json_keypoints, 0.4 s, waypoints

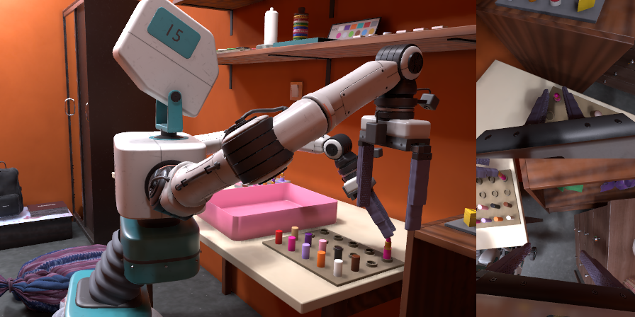R 389 -470 246, 0 0 -100, 0 -100 0, 128. L 618 -195 92, 41 -40 -82, -71 -71 0, 35. Base. Camera -87 -1075 463, 30 94 -17, 95 -30 2
{"right": {"points": [389.1, -469.7, 366.1, 389.1, -395.6, 246.1, 389.0, -543.6, 246.1]}, "left": {"points": [569.1, -146.4, 190.9, 598.5, -214.0, 92.3, 637.2, -175.2, 92.5]}, "base": [0.0, 0.0, 0.000]}

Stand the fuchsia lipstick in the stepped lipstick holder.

{"right": {"points": [389.3, -469.7, 366.0, 389.4, -395.6, 246.0, 389.1, -543.6, 245.9]}, "left": {"points": [568.7, -147.0, 143.8, 598.1, -214.7, 45.3, 636.8, -175.9, 45.5]}, "base": [-0.1, 0.1, 0.000]}
